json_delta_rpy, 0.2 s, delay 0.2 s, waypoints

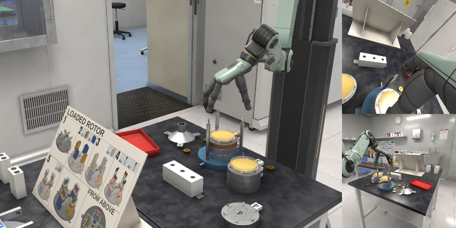R 588 59 218, 4 6 -100, 74 -68 0, 115, tips 20 -13 147, 28 126 149, 5 125 150, -16 126 145. Base. Camera 1739 798 749, -70 -61 -38, -66 76 0

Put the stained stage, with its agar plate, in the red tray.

{"arm": {"position": {"x": -15.5, "y": -24.9, "z": -54.2}, "rotation": {"roll": -0.2, "pitch": 0.8, "yaw": 0.6}, "thumb": {"thumb_x": -0.9, "thumb_y": 0.0, "thumb_z": -0.4}, "index": {"index_x": -0.7, "index_y": 0.5, "index_z": -0.6}, "middle": {"middle_x": 0.0, "middle_y": -0.5, "middle_z": 0.0}, "ring": {"ring_x": 0.0, "ring_y": -0.9, "ring_z": 0.0}}}
